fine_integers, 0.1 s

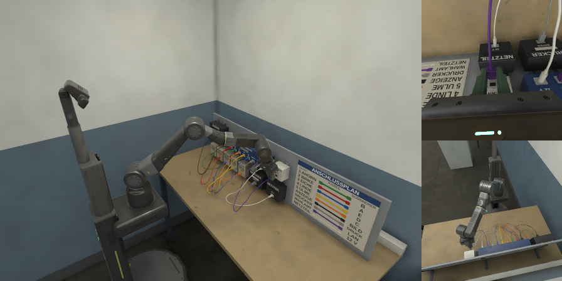R 694 -420 214, 37 -1 -93, 2 100 0, 16. Base. Camera -244 -1195 1053, 50 74 -45, 82 -57 -3
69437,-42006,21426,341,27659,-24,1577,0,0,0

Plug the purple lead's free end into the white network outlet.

70698,-42072,21489,311,27621,-25,0,-8,4,0
